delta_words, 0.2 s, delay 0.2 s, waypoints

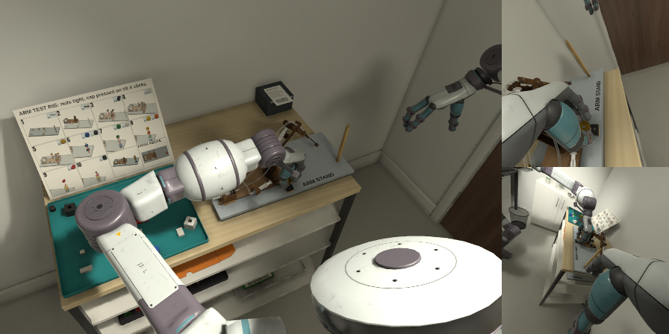R 605 793 903, -1 100 0, -100 -1 -1, 119, tips 21 -14 152, 30 130 154, 6 130 155. L 160 953 800, 1 100 -1, -61 0 -79, 22, tips 21 -37 153, 33 -78 153, 9 -81 154. Base. Camera 1015, 3 75 67, 100 -4 0

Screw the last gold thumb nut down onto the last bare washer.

R right 1 near 1t500500500i500500500m500500500 L down 1 near 1 ccw 38 tipleft 1 close 1t500499500i501498501m501499500 B500500500
